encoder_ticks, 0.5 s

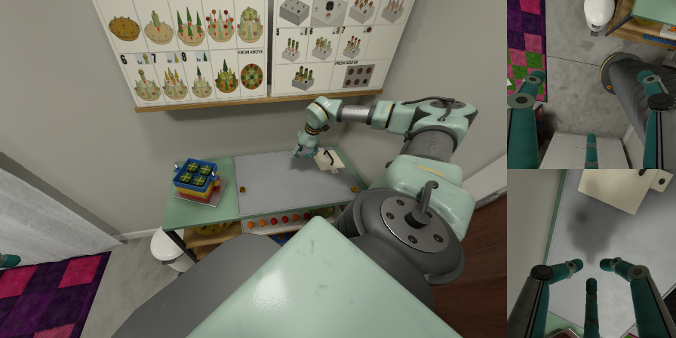R joints 91 89 -106 102 -125 80 31, 385 -577 111, 16 -11 -98, -77 60 -20, 29, tips 0 -23 146, 20 11 146, -19 11 147. L joints 112 61 -86 124 -114 128 -60, 369 287 336, 0 0 -100, 19 -98 0, 142, tips 0 82 147, 71 -41 147, -71 -41 147. Torso joints 400. Base. Head -39 48. Camera 85 -51 633, 52 -42 -74, -63 -78 0
3087,3062,837,3206,627,2957,2402,29,0,-23,146,20,11,146,-19,11,147,3322,2741,1065,3454,750,3509,1369,142,0,82,147,71,-41,147,-71,-41,147,400,0,0,2048,1602,2594

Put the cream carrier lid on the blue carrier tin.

3108,3149,765,3005,778,2809,2371,29,0,-23,146,19,11,147,-20,11,147,3327,2741,1058,3453,753,3505,1370,142,0,82,147,71,-41,147,-71,-41,147,399,0,0,2048,1603,2594
